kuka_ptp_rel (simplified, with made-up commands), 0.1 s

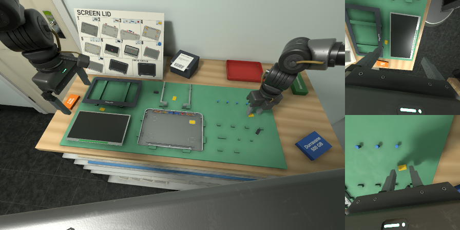R joints 94 55 -120 105 -64 -5 -40, 460 -408 43, 0 0 -100, -2 -100 0, 36. L joints 123 33 -123 117 -65 18 -120, 477 249 234, 0 0 -100, -94 34 0, 110. Torso joints 809. Base. Head -7 58. Camera 119 -9 631, 53 -7 -85, -13 -99 0

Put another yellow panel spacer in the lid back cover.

R: PTP_REL {A1 -0.97, A2 -0.25, A3 -0.09, A4 -0.74, A5 0.80, A6 -0.36, A7 -1.02}
